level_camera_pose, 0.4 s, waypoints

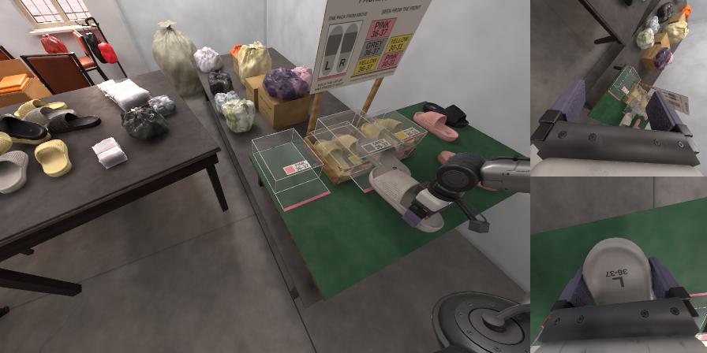R 470 508 254, 6 99 -13, -92 0 -39, 84. L -339 7 105, -6 76 64, 45 -56 70, 94. Base. Head -36 52. Camera 661, 0 79 62, 100 0 0
R617627313506599487408500461084 L415502276494576564545444570094 B500500500 E500500

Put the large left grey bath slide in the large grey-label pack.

R606636341506599488408501462074 E500501
